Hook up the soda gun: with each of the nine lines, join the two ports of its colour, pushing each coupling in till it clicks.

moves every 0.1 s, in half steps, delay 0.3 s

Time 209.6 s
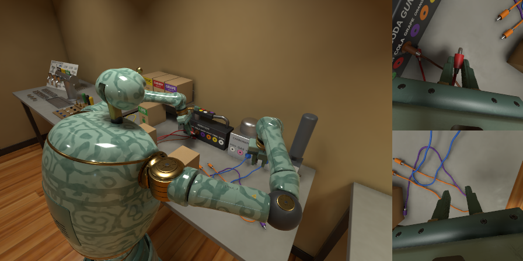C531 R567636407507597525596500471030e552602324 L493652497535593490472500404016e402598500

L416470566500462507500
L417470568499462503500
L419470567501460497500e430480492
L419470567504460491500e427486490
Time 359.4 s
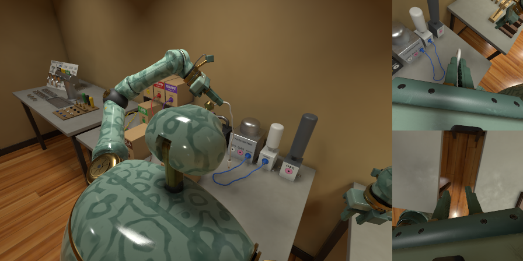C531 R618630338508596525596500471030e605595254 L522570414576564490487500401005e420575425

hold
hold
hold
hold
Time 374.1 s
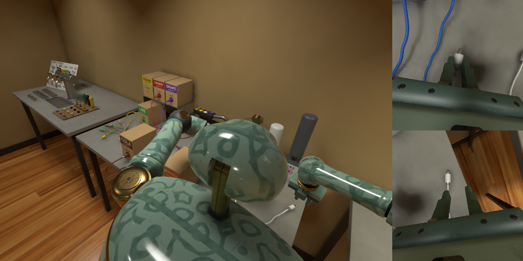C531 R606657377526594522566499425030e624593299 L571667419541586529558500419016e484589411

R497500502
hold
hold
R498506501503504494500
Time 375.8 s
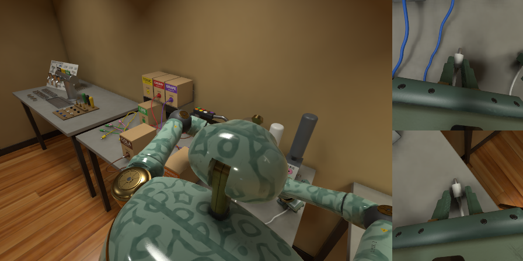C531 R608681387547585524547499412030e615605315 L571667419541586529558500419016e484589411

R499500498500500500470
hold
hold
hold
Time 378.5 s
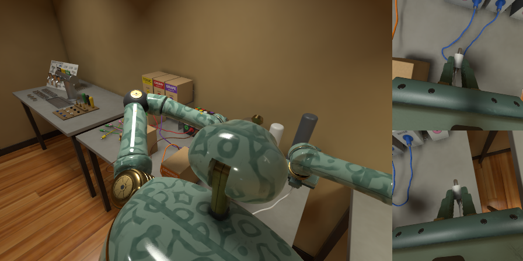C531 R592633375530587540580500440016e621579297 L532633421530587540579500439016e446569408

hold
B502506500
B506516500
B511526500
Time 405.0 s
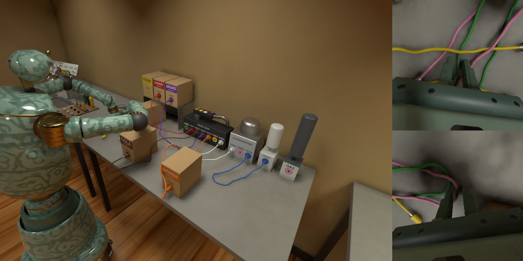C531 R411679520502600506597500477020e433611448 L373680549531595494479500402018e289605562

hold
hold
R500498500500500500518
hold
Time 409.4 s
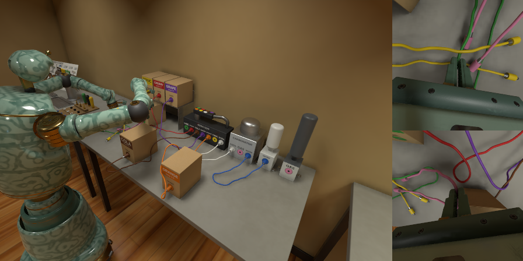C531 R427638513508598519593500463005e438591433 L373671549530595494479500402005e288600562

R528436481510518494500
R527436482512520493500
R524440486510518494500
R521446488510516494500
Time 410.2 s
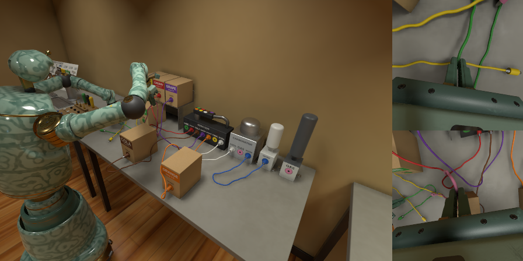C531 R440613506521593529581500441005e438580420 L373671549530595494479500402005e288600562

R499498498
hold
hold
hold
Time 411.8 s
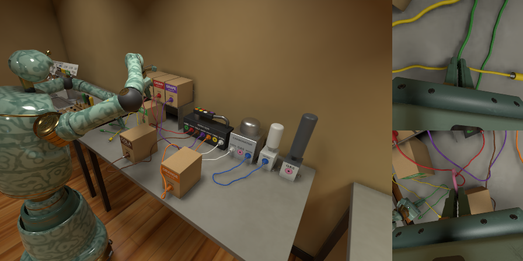C531 R432602510517593533572511431005e435573423 L375677549530595494479500402005e290603562

R463424515520536518500 L500500500
R469422511521540516500
R477420509523542515500 L499496498
R485426506522540510500 L497490499
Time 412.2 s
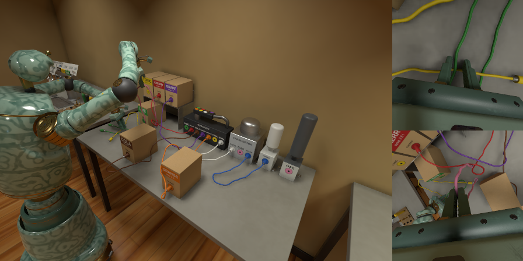C531 R423588515511591539552528419005e430565426 L376679548530595494479500402022e291605561

R490434503518536508500 L496480500e497482502
R494452501514526504500 L489462502499498498500
R496470500510518501500 L483446503499494498500
R497486499 L472434507500486496500
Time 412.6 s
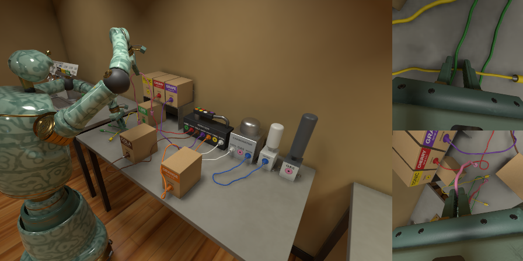C531 R419572517517586549522545414005e425556425 L375678548530595494479500402022e291605561

R499494498 L461426509499478494500
R499498498500500500500 L452420512498470489500
L446418515500464488503
L449414516500460488500
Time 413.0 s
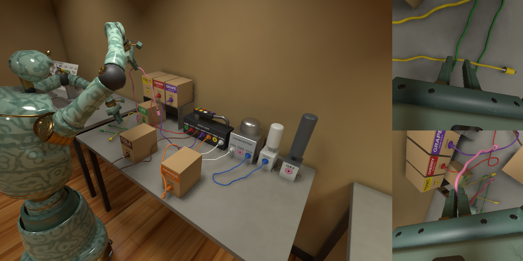C531 R418566517521583552512550414005e421553425 L371666549533594496487500401022e285598563

L455412518502456487503
Re501500502 L464412517502454487500e450444483
L472416516503454489500
L482436513503464494500
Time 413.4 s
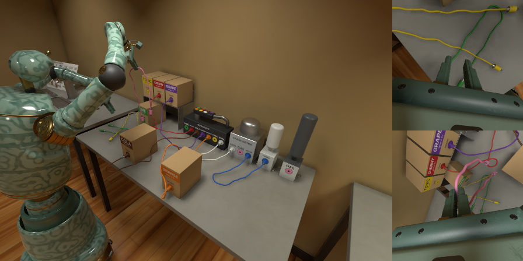C531 R418566517521583552512550414005e421552425 L360647553542591506515500401028e269588563

L490462506502476496500
L495482503
L498492501
L500498500500500500500
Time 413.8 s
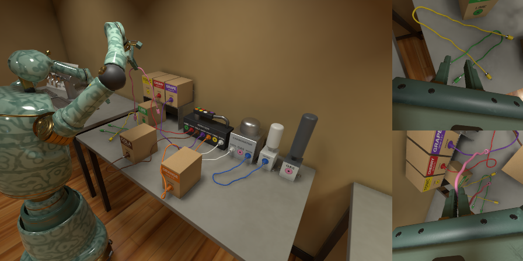C531 R418566517521583552512550414005e422553425 L354632556545587521543500410028e260577559

hold
L499500498
hold
hold
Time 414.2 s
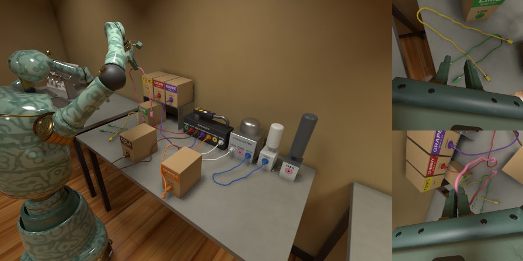C531 R418566517521583552512550414005e422553425 L354630556544587523546500411028e259575558

hold
hold
hold
hold
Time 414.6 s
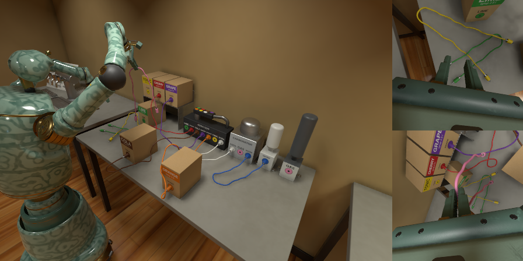C531 R418566517521583552512550414005e422553425 L354630556544587523546500411028e259576558

hold
hold
hold
hold
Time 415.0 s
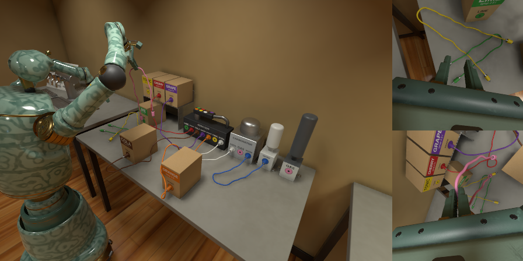C531 R418566517521583552512550414005e422553425 L354630556544587523546500411028e259576558

hold
hold
hold
hold
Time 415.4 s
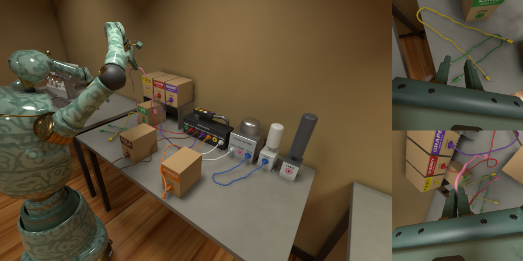C531 R418566517521583552512550414005e422553425 L354630556544587523546500411028e259576559

hold
hold
hold
hold
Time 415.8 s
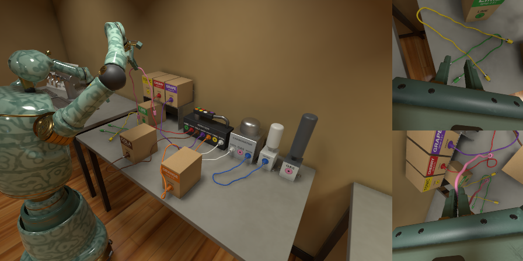C531 R418566517521583552512550414005e422553425 L354630556544587523546500411028e259576559

hold
hold
hold
hold
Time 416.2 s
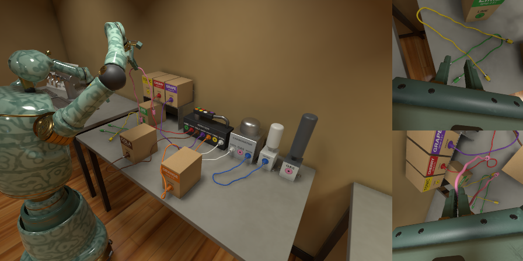C531 R418566517521583552512550414005e422553425 L354630556544587523546500411028e259576559

hold
hold
hold
hold
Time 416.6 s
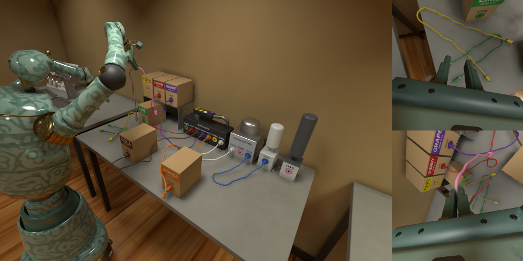C531 R418566517521583552512550414005e422553425 L354630556544587523546500411028e259576559

hold
hold
hold
hold
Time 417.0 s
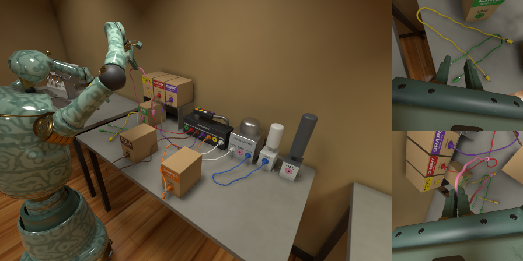C531 R418566517521583552512550414005e422553425 L354630556544587523546500411028e259576559

hold
hold
hold
hold
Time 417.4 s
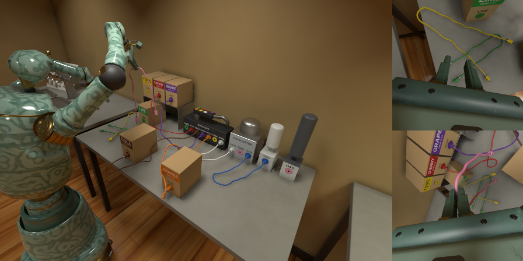C531 R418566517521583552512550414005e422553425 L354630556544587523546500411028e259576559

hold
hold
hold
hold
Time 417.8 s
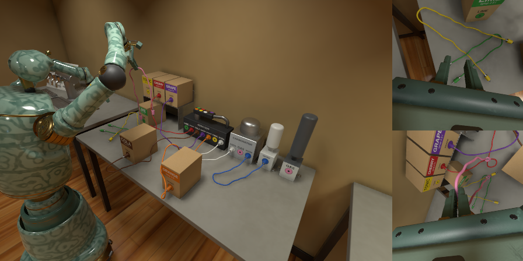C531 R418566517521583552512550414005e422553425 L354630556544587523546500411028e259576559

hold
hold
hold
hold
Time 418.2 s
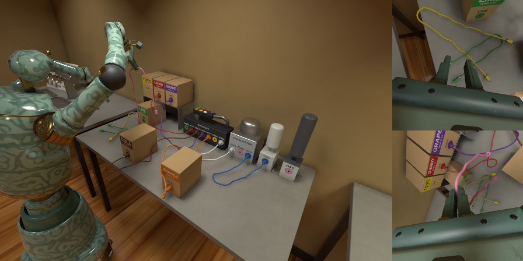C531 R418566517521583552512550414005e422553425 L354630556544587523546500411028e259576559

hold
hold
hold
hold
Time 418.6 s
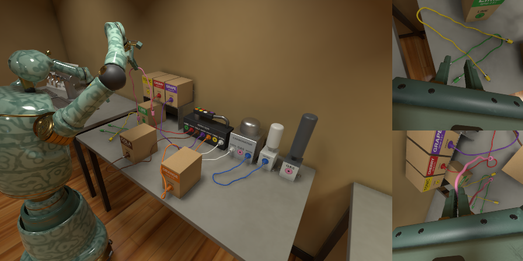C531 R418566517521583552512550414005e422553425 L354630556544587523546500411028e259576559

hold
hold
hold
hold
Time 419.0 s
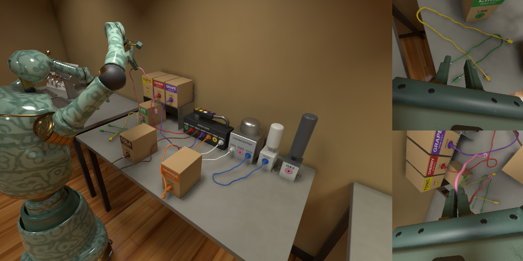C531 R418566517521583552512550414005e422553425 L354630556544587523546500411028e259576559

hold
hold
hold
hold
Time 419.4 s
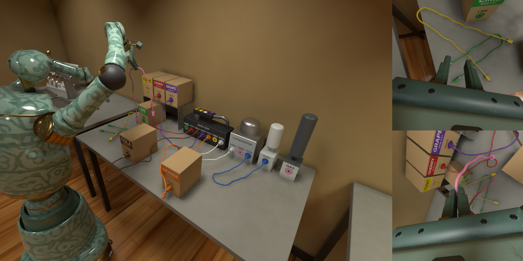C531 R418566517521583552512550414005e422553425 L354630556544587523546500411028e259576559

hold
hold
hold
hold
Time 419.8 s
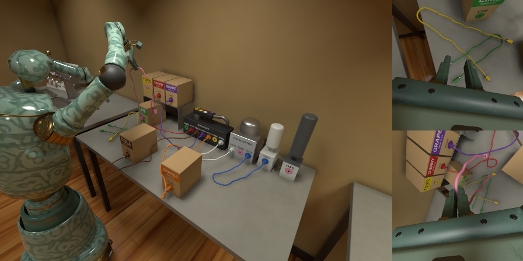C531 R418566517521583552512550414005e422553425 L354630556544587523546500411028e259576559

hold
hold
hold
hold
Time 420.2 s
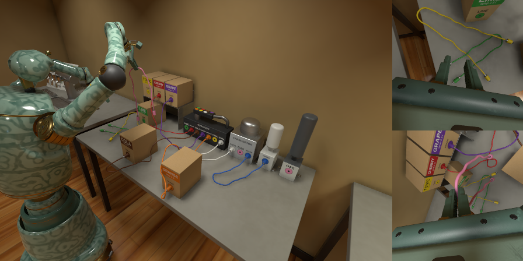C531 R418566517521583552512550414005e422553425 L354630556544587523546500411028e259576559

hold
hold
hold
hold
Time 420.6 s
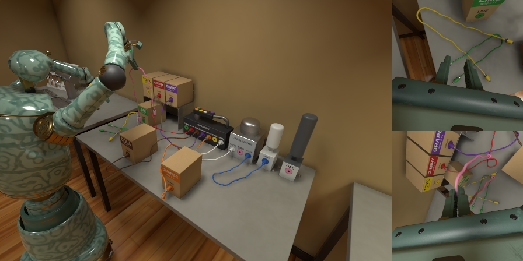C531 R418566517521583552512550414005e422553425 L354630556544587523546500411028e259576559

hold
hold
hold
hold
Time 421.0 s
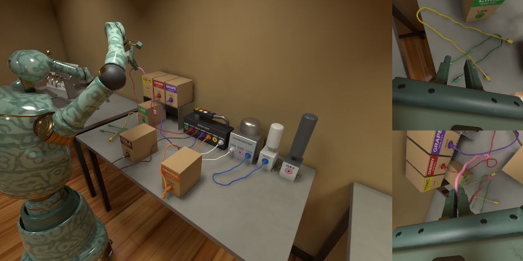C531 R418566517521583552512550414005e422553425 L354630556544587523546500411028e259576559

hold
hold
hold
hold
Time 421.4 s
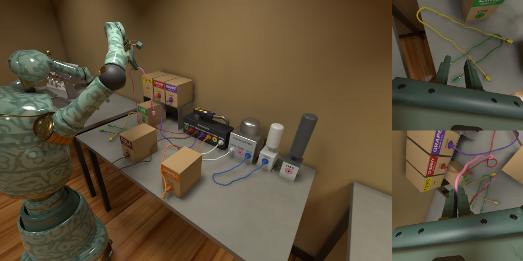C531 R418566517521583552512550414005e422553425 L354630556544587523546500411028e259576559

hold
hold
B500498500
B500493500
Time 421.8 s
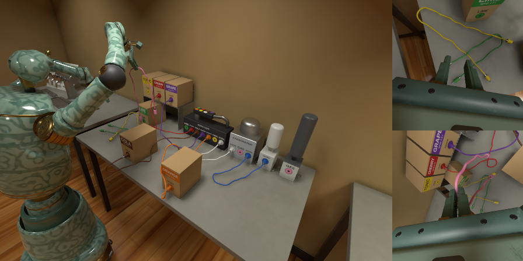C531 R418566517521583552512550414005e422553425 L354630556544587523546500411028e259576559

B500488500
B501484500
B501479500
B501474500
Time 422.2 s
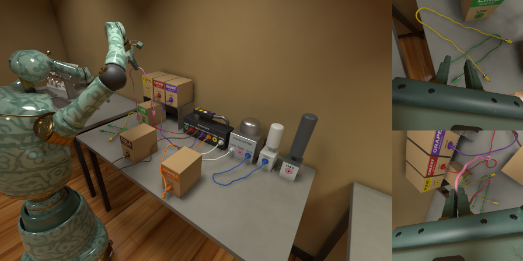C531 R419566516521583551512550414005e423553424 L355631555544587523546500411028e260576558

B501470500
B501466500
B501462500
B501458500
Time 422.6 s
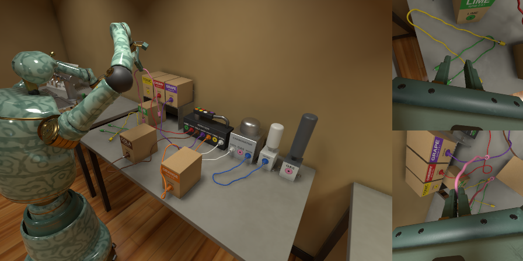C531 R428566510521583551512550414005e430553419 L363630549544587523546500411028e268576552

B501454501
B501451501
B502447500
B502445500
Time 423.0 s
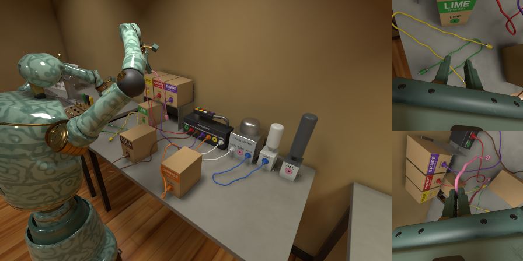C531 R441566500521583551512550414005e443553409 L377631539544587523546500411028e281576543

B502442500
B502439500
B502437500
B502435500
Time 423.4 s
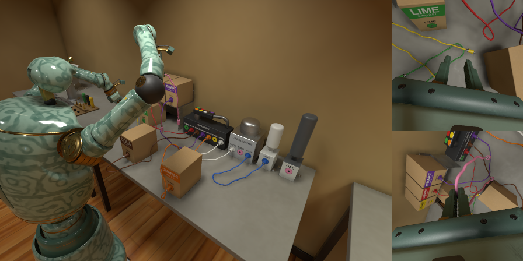C531 R460566486521583551512550414005e461553396 L396631525544587523546500411028e299576529

B502434500
B502432501
B502431501
B502431500
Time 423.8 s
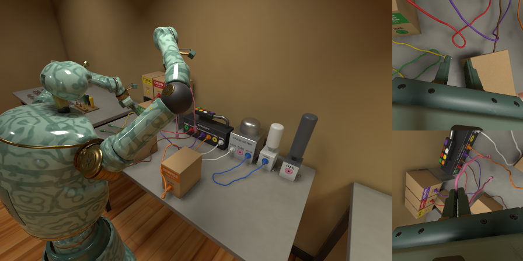C531 R483566469521583552512550414005e483553379 L419630508544587523546500411028e321576513

B502430500
B502431500
B502431500
B502433500
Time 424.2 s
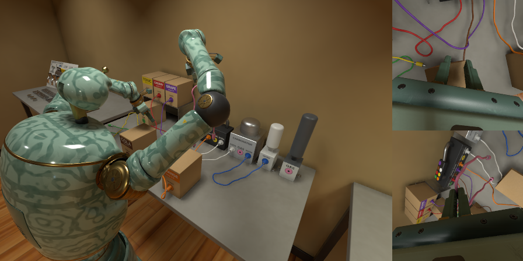C531 R507566451521583552512550414005e508553361 L443630490544587523546500411028e345576494

B502433501
B502435501
B502437500
B502438500
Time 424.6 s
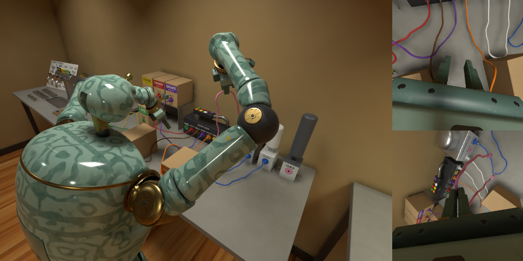C531 R532566433521583552512550414005e532553343 L467630472544587523546500411028e370576476

B502440500
B501444500
B501446500
B502449500
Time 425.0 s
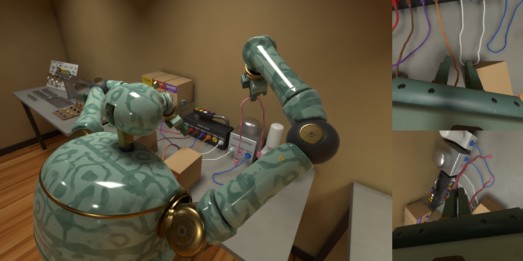C531 R554566417520583552512550414005e555553327 L489630456544587523546500411028e392576459

B502453500
B501456500
B501460500
B501464500
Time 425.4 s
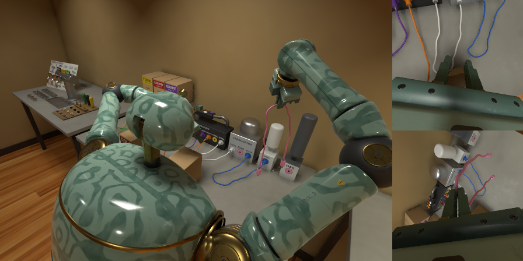C531 R573566403521583552512550414005e574553312 L508630442544587523546500411028e412576445

B501469501
B501472501
B501477500
B500482500
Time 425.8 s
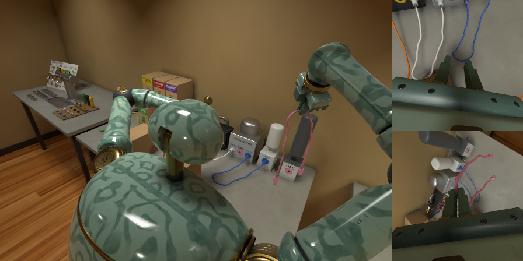C531 R587566393520583552512550414005e589553302 L522630432544587523546500411028e426576435

B500486500
B500491500
hold
hold
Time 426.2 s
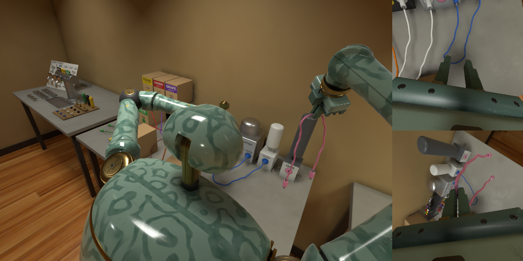C531 R594566387520583552512550414005e597553296 L530630426544587523546500411028e434576428

hold
hold
hold
hold
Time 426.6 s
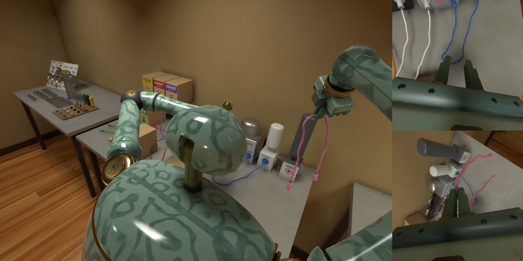C531 R595566386520583552512550414005e599553294 L530630425544587523546500411028e436576427

hold
hold
hold
hold
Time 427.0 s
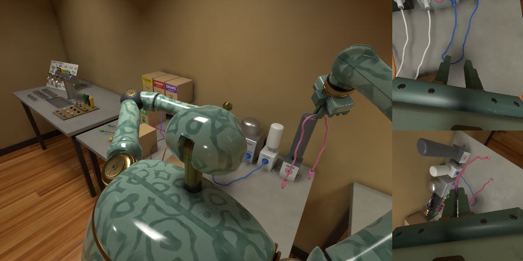C531 R595566386520583552512550414005e599553294 L531630425544587523546500411028e436576427

hold
hold
hold
hold
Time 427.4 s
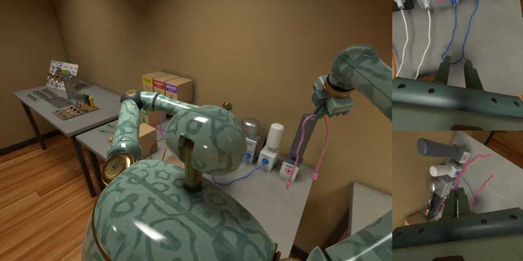C531 R595566386520583552512550414005e599553294 L531630425544587523546500411028e436576427

hold
hold
hold
hold
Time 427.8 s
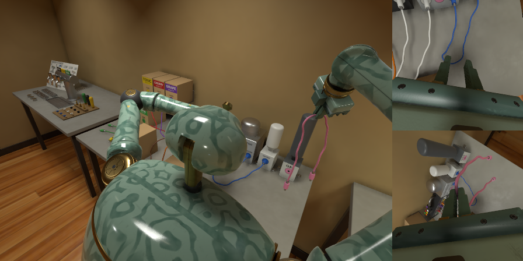C531 R595566386520583552512550414005e599553294 L531630425544587523546500411028e436576427

hold
hold
hold
hold
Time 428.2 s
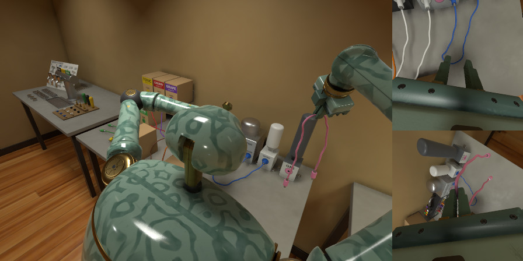C531 R595566386520583552512550414005e599553294 L531630425544587523546500411028e436576427

hold
hold
hold
hold
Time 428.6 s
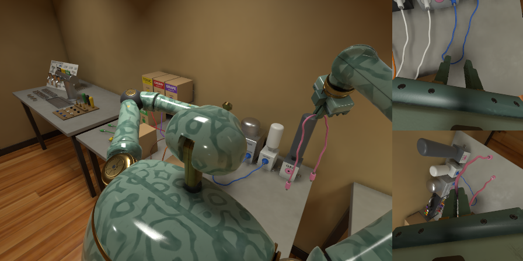C531 R595566386520583552512550414005e599553294 L531630425544587523546500411028e436576427

hold
hold
hold
hold
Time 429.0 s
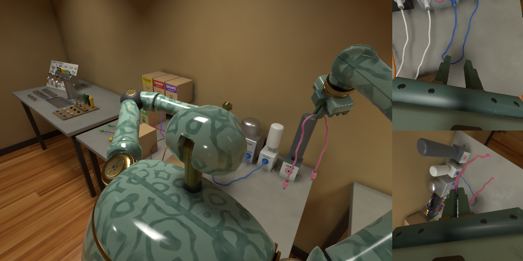C531 R595566386520583552512550414005e599553294 L531630425544587523546500411028e436576427

hold
hold
hold
hold
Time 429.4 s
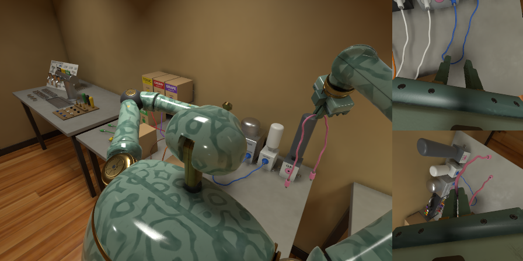C531 R595566386520583552512550414005e599553294 L531630425544587523546500411028e436576427

hold
hold
hold
hold
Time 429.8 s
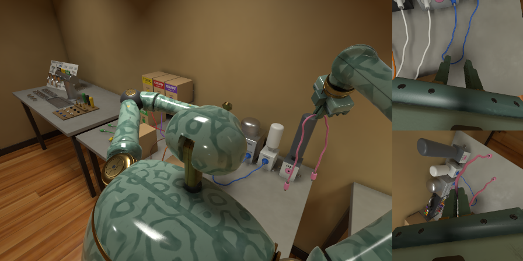C531 R595566386520583552512550414005e599553294 L531630425544587523546500411028e436576427

hold
hold
hold
hold
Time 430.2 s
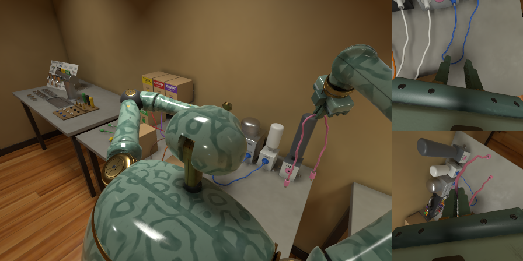C531 R595566386520583552512550414005e599553294 L531630425544587523546500411028e436576427

hold
hold
hold
hold
